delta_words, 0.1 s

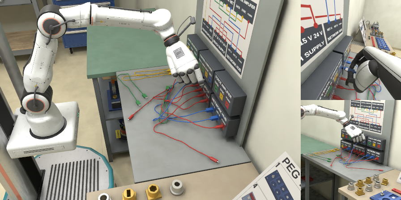R 188 612 886, 45 89 7, 15 0 -99, 1, tips 24 50 154, 26 81 157, 9 64 88, -14 61 78, -32 60 71. Base. Camera 775, -2 62 78, 100 3 0

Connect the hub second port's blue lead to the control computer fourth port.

R right 13 away 2 tipaway 0 close 1t503517492i503482489m500500500r500500501l501499501 B500500500
